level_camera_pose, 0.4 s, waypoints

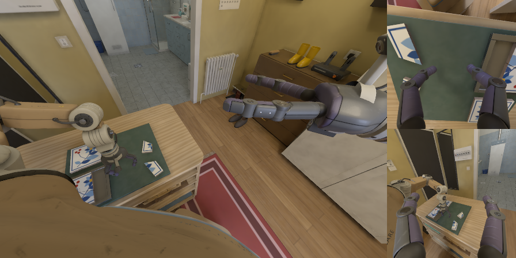R 89 114 188, -88 8 47, 48 20 85, 126, tips 0 -74 146, 0 74 147. L -303 577 253, 0 100 -4, -80 -2 -60, 61, tips 0 39 146, 0 -38 146. Base. Camera 648, 2 75 66, 100 -2 0
R522529297412508547548520585126t500500500i500500500 L424644313500600496420498440061t500500500i500500500 B500500500

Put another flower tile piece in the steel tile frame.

L453647321521596479428500430061
